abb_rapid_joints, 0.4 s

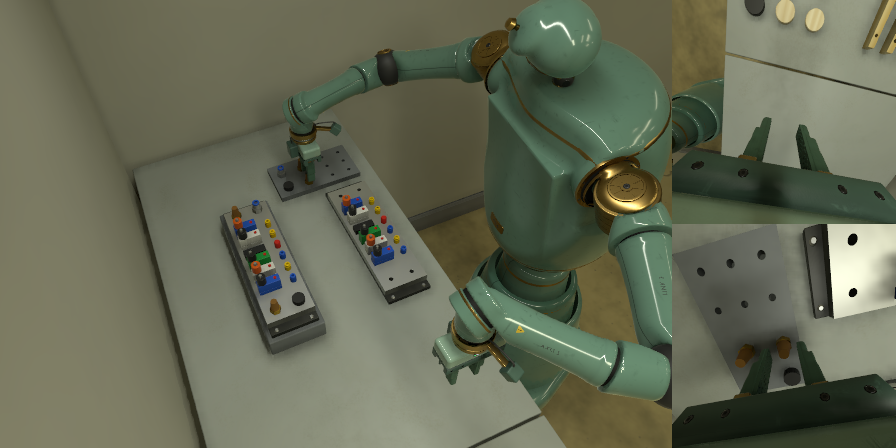R joints 63 50 -54 86 106 -116 -120, 532 -355 857, 0 0 -100, -11 99 0, 36. L joints 78 73 -61 116 132 -125 2, 424 367 983, 0 0 -100, 99 11 0, 36. Torso joints 290. Camera 722 759 1920, -15 -64 -75, -96 28 -5
T_ROB_R: MoveAbsJ [62.8,50.0,-53.7,86.1,105.7,-116.0,-120.1], vmax, fine, tool0;
T_ROB_R: g_MoveTo 35.5;
T_ROB_L: MoveAbsJ [78.1,72.8,-61.2,115.9,131.9,-125.0,1.7], vmax, fine, tool0;
T_ROB_L: g_MoveTo 35.8;
Set_torso [290.4];

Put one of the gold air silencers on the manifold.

T_ROB_R: MoveAbsJ [60.6,49.1,-53.4,84.8,102.6,-113.1,-122.3], vmax, fine, tool0;
